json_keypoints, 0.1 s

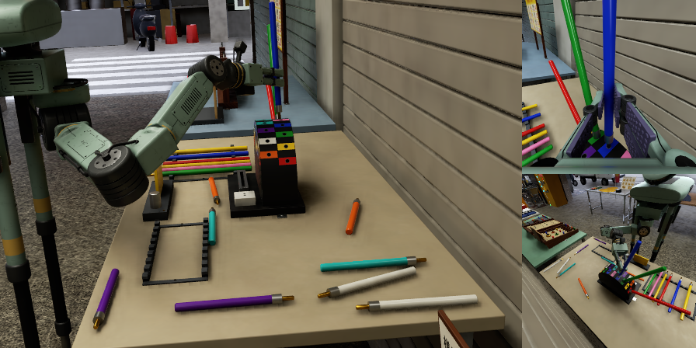R 753 115 1104, 71 67 -19, 70 -69 19, 14. Base. Camera 587 -1487 1351, 7 95 -30, 100 -9 -4
{"arm": {"points": [667.7, 34.3, 1127.0, 741.3, 127.0, 1101.0, 765.4, 103.4, 1107.7]}, "base": [0.0, 0.0, 0.000]}

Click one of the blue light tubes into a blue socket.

{"arm": {"points": [668.5, 29.9, 1111.9, 747.0, 117.4, 1085.8, 761.0, 103.7, 1089.7]}, "base": [0.0, -0.1, 0.000]}
